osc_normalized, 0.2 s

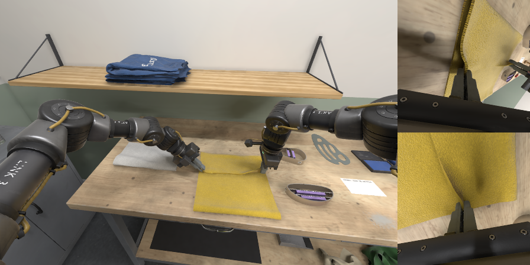R 644 -220 184, 9 0 -100, 100 -3 9, 3. L 632 45 183, 3 -67 -74, 4 -74 67, 3. Base. Head 6 34. Camera 138 8 710, 82 8 -57, 10 -100 0

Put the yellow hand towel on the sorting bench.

[-0.001, -0.001, 0.002, 0.000, 0.000, 0.000, 0.60, 0.000, 0.000, 0.000, 0.000, 0.000, 0.000, 0.71, 0.000, 0.000, 0.000, 0.000, 0.000]
